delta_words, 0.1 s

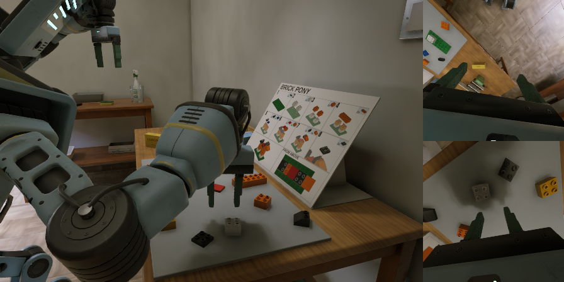R 27 294 502, -2 100 1, -100 -2 -4, 45. L -368 13 968, 0 100 0, -77 0 64, 110. Base. Camera 347, 0 30 95, 100 0 0

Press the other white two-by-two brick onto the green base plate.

R right 14 down 3 near 35 tipnear 1 cw 2 L right 0 B500500500
